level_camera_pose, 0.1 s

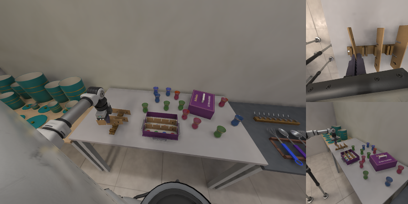R -294 532 427, 0 100 0, -4 0 100, 2. Base. Camera 628, 0 65 76, 100 0 0
R427633357500600500496500600002 B500500500

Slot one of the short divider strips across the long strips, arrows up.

R434627357500600500509500600000
